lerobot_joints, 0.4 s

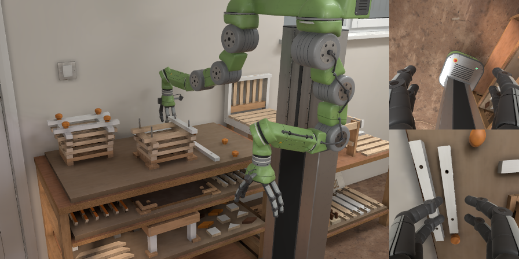R joints 84 28 29 34 145 107 -24, 134 -754 116, 0 -5 -100, 7 100 -5, 36, tips 18 -26 147, 18 26 146, -18 26 146, -18 -26 146. L joints -2 -37 20 125 128 137 -120, 264 189 110, 0 0 -100, 35 -94 0, 126, tips 18 74 147, 18 -74 147, -18 -74 147, -18 74 147. Torso joints 802. Base. Camera 1031 1077 770, -48 -82 -33, -86 50 1
{"right_j1.pos": 84.2, "right_j2.pos": 28.1, "right_j3.pos": 29.3, "right_j4.pos": 33.6, "right_j5.pos": 145.5, "right_j6.pos": 107.0, "right_j7.pos": -24.3, "right_grip.pos": 29, "right_thumb_x.pos": 18.4, "right_thumb_y.pos": -26.1, "right_thumb_z.pos": 146.6, "right_index_x.pos": 18.4, "right_index_y.pos": 26.3, "right_index_z.pos": 146.3, "right_middle_x.pos": -18.4, "right_middle_y.pos": 26.1, "right_middle_z.pos": 146.5, "right_ring_x.pos": -18.4, "right_ring_y.pos": -26.0, "right_ring_z.pos": 146.4, "left_j1.pos": -1.9, "left_j2.pos": -37.3, "left_j3.pos": 19.9, "left_j4.pos": 125.0, "left_j5.pos": 128.0, "left_j6.pos": 137.5, "left_j7.pos": -120.0, "left_grip.pos": 100, "left_thumb_x.pos": 18.4, "left_thumb_y.pos": 74.0, "left_thumb_z.pos": 146.6, "left_index_x.pos": 18.4, "left_index_y.pos": -74.1, "left_index_z.pos": 146.5, "left_middle_x.pos": -18.4, "left_middle_y.pos": -74.1, "left_middle_z.pos": 146.5, "left_ring_x.pos": -18.4, "left_ring_y.pos": 74.1, "left_ring_z.pos": 146.5, "t1.pos": 802.1, "forward.pos": 0.0, "left.pos": 0.0, "turn_left.pos": 0.0}

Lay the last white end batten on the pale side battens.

{"right_j1.pos": 84.6, "right_j2.pos": 31.0, "right_j3.pos": 25.4, "right_j4.pos": 31.9, "right_j5.pos": 148.0, "right_j6.pos": 101.9, "right_j7.pos": -25.8, "right_grip.pos": 29, "right_thumb_x.pos": 18.4, "right_thumb_y.pos": -26.1, "right_thumb_z.pos": 146.5, "right_index_x.pos": 18.4, "right_index_y.pos": 26.1, "right_index_z.pos": 146.3, "right_middle_x.pos": -18.4, "right_middle_y.pos": 26.7, "right_middle_z.pos": 146.4, "right_ring_x.pos": -18.4, "right_ring_y.pos": -26.1, "right_ring_z.pos": 146.3, "left_j1.pos": -1.8, "left_j2.pos": -37.3, "left_j3.pos": 19.9, "left_j4.pos": 125.0, "left_j5.pos": 128.0, "left_j6.pos": 137.4, "left_j7.pos": -120.1, "left_grip.pos": 100, "left_thumb_x.pos": 18.4, "left_thumb_y.pos": 74.0, "left_thumb_z.pos": 146.6, "left_index_x.pos": 18.4, "left_index_y.pos": -74.1, "left_index_z.pos": 146.5, "left_middle_x.pos": -18.4, "left_middle_y.pos": -74.1, "left_middle_z.pos": 146.5, "left_ring_x.pos": -18.4, "left_ring_y.pos": 74.1, "left_ring_z.pos": 146.5, "t1.pos": 802.1, "forward.pos": -0.1, "left.pos": 0.1, "turn_left.pos": 0.0}
